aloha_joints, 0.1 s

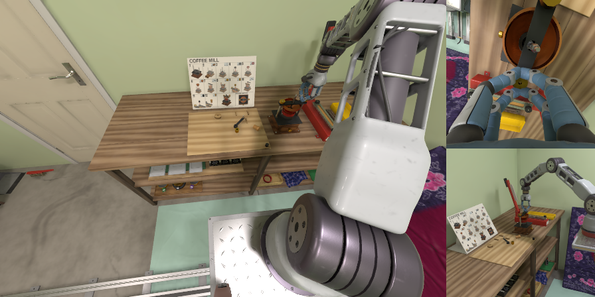R joints 27 55 67 0 59 -46, 823 -320 187, -1 0 -100, 94 34 -1, 0, tips 20 -3 145, 18 3 145, -18 3 144, -18 -3 146. Torso joints 550. Base. Head -6 54. Camera 195 183 672, 58 -6 -81, -10 -99 0
[0.467, 0.955, 1.174, -0.007, 1.022, -0.806, 0.00, 0.020, -0.003, 0.145, 0.018, 0.003, 0.145, -0.018, 0.003, 0.144, -0.018, -0.003, 0.146, 0.550, 0.000, 0.000, 0.000, -0.101, 0.949]

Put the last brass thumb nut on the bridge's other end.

[0.468, 0.954, 1.175, 0.000, 1.024, -0.261, 0.00, 0.019, 0.010, 0.138, 0.018, -0.016, 0.133, -0.018, -0.016, 0.133, -0.018, 0.019, 0.132, 0.550, 0.000, 0.000, 0.000, -0.102, 0.948]
